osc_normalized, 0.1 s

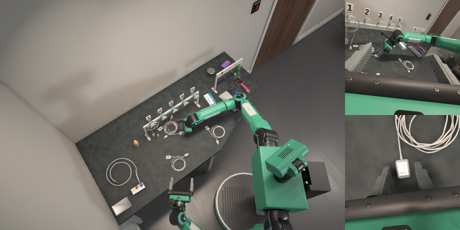R 599 -450 837, 42 8 -90, 20 -98 0, 44. L 572 16 1188, -7 -99 -7, -96 5 26, 110. Camera 524 325 2578, 8 -47 -88, -100 -6 -6

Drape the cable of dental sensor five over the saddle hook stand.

[0.004, -0.002, -0.030, 0.000, 0.000, 0.000, 0.19, 0.000, 0.000, 0.000, 0.000, 0.000, 0.000, -1.00]
